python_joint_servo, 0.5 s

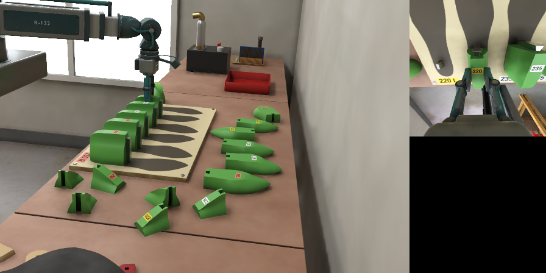R joints -22 87 26 26 0 -87 22, 525 192 82, 0 0 -100, 0 -100 0, 25. Torso joints 623. Camera 907 -1310 493, -11 94 -33, 99 14 5
arm.servo_j([-0.383, 1.524, 0.026, 0.026, 0.002, -1.520, 0.387])
arm.gripper.move(0.025)
torso.move(0.623)

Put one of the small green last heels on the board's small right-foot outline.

arm.servo_j([-0.383, 1.521, 0.026, 0.026, 0.002, -1.517, 0.387])
arm.gripper.move(0.046)
